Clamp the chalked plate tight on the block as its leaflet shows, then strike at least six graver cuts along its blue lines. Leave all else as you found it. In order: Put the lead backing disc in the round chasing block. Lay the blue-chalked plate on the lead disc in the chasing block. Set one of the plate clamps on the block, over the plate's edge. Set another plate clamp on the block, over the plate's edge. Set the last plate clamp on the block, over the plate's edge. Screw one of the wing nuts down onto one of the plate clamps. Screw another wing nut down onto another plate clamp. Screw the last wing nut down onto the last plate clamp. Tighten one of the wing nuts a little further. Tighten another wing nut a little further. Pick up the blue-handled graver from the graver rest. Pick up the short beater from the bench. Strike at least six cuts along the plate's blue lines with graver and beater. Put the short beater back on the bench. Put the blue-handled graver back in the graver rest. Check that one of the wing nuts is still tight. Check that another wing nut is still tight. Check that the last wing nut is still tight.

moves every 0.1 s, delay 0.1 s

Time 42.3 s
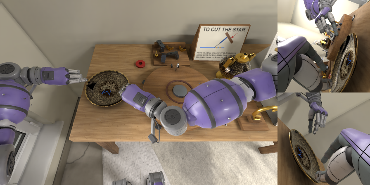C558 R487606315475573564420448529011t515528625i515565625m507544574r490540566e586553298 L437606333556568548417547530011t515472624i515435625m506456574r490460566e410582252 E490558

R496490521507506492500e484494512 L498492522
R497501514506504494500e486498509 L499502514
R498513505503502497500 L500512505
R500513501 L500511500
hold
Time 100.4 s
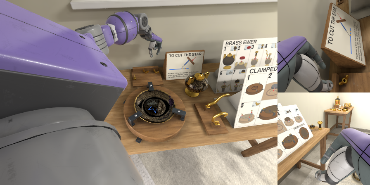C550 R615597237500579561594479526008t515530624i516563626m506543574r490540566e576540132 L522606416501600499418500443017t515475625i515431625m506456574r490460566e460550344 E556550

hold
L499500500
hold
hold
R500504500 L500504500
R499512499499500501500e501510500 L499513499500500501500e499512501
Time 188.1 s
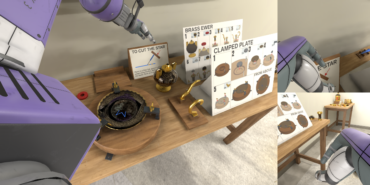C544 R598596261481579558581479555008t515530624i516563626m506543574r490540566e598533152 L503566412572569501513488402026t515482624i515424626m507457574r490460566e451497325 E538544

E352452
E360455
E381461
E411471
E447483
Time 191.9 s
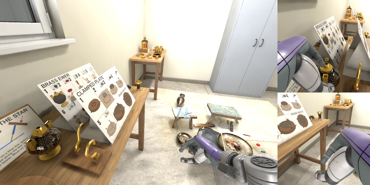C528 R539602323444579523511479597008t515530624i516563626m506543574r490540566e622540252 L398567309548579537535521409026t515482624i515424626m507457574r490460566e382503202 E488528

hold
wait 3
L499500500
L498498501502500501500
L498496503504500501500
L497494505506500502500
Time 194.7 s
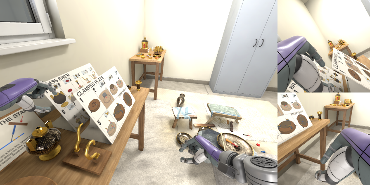C528 R539602323444579523511479597008t515530624i516563626m506543574r490540566e622540252 L428553339520578560481563425026t515482624i515424626m507457574r490460566e379553229 E488528

L568485496505529524500e517495544
L567484490507531524500e519490543
L564483484509532524500e520488540
L561484480511532524500e521485537
L557485477512532523500
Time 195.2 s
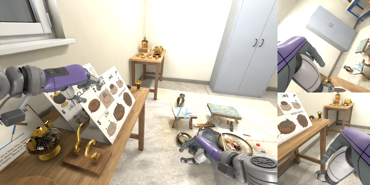C528 R539602323444579523511479597008t515530624i516563626m506543574r490540566e622540252 L464545335516580558422546458026t515482624i515424626m507457574r490460566e388550253 E488528

L551487474512532522500
L547488472512531521500
L541490473512529519500e521480523
L537492472512529517500e520477519
L530494474511526515500e517481515
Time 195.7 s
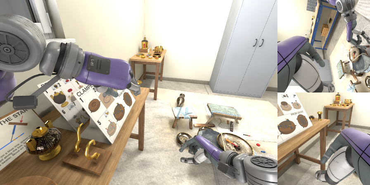C528 R539602323444579523511479597008t515530624i516563626m506543574r490540566e622540252 L492538321521572566402511519026t515482624i515424626m507457574r490460566e400540269 E488528

L525495476510523513500e517482513
L521497478508520511500e516485511
L517497482507517509500e514488509
L513499485506514507500e512490507
L509499489504510505500e507492504
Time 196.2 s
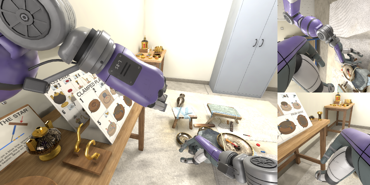C528 R539602323444579523511479597008t515530624i516563626m506543574r490540566e622540252 L505536309532567567419482556026t515482624i515424626m507457574r490460566e409531276 E488528

L505500493502507504500
L503500497
L501500499
hold
hold
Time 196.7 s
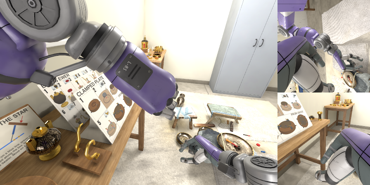C528 R539602323444579523511479597008t515530624i516563626m506543574r490540566e622539252 L508535305535566566427475564026t515482624i515424626m507457574r490460566e412528277 E488528

hold
R500499502
R499497505501501500500
R499495509502503501500
R500493512502504502500
R502490515502505502500e499514498
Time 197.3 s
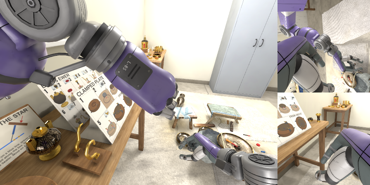C528 R538600326444578526514478597008t515530624i516563626m506543574r490540566e622542252 L508535305535566566427475564026t515482624i515424626m507457574r490460566e412528277 E488528

R504488517502506502500e499519495
R507488518501507502500e498522494
R510487520501508502500e497524494
R516486520501510502500e497526491
R522486518500511503500e497526487
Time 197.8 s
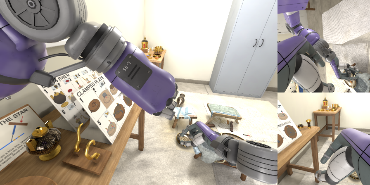C528 R542594336445576535527476593008t515530624i516563626m506543574r490540566e621552250 L508536305535566566427475564026t515482624i515424626m507457574r490460566e412528277 E488528

R529488515498512504500e496526484
R535489511497512504500e495527480
R541491506496512503500e494527477
R547493501495512504500e493526474
R551495495495512504500e492523472
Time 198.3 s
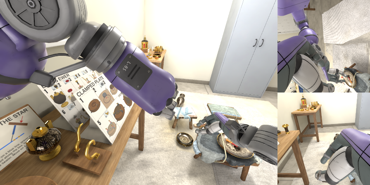C528 R561588342448574543548484586008t515530624i516563626m506543574r490540566e618565241 L508536305535566566427475564026t515482624i515424626m507457574r490460566e412528277 E488528

R553497489494511504500e492520471
R556498482494511504500e491518469
R555499476494510504500e490515468
R553499471495509504500e490511468
R550498468496507504500e490508468
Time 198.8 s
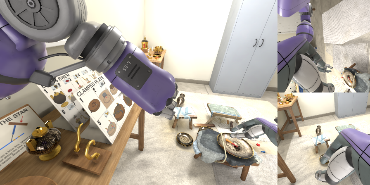C528 R590586333450575544565498576008t515530624i516563626m506543574r490540566e614576224 L508536305535566566427475564026t515482624i515424626m507457574r490460566e411528277 E488528

R546498465496506503500e490506470
R541497464497506502500
R535497465498505502500
R531495467498504501500
R524495472498503500500
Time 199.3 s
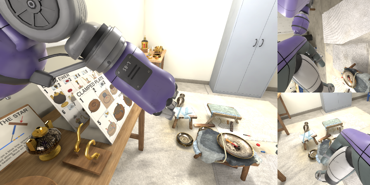C528 R613585314451574546573506568008t515530624i516563626m506543574r490540566e608579208 L508536305535566566427475564026t515482624i515424626m507457574r490460566e412528277 E488528

R519496476499503500500
R513497482
R508498488
R504499495
hold
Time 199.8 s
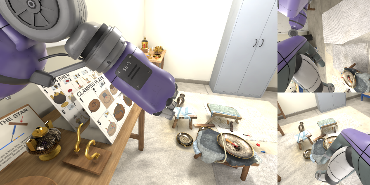C528 R621583304453575547575506566008t515530624i516563626m506543574r490540566e605579200 L508536305535566566427475564026t515482624i515424626m507457574r490460566e412528277 E488528

hold
hold
R499499500 L500499500
R500493500e499498502 L500493500501500500500e507506504
R500484500e499493504 L500483499e513507506
R500477501501501501500e499487505 L501476499e515501504
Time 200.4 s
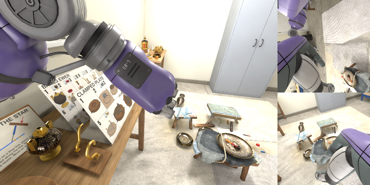C528 R621582304453575547575506566008t515530624i516563626m506543574r490540566e605580201 L508535306535565567427475564026t515482624i515424626m507457574r490460566e412531278 E488528

R500474501e500484505 L500474499e514493501
R500476500500500500500e500484505 L500476500e512491499
R500483499e499486503 L500483501e510493497
R500490500499500500500e497489502 L500491502e508498496
R500499500e498496502 L500500502499500500500e505505498
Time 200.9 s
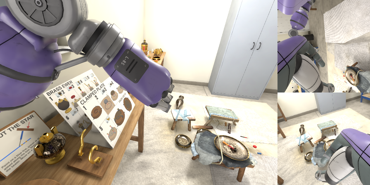C528 R620583309452574547575506566008t515530624i516563626m506543574r490540566e603585208 L507535310536565567427475564026t515482624i515424626m507457574r490460566e418541283 E488528

Re499501501
hold
hold
hold
L500500500
B501499501
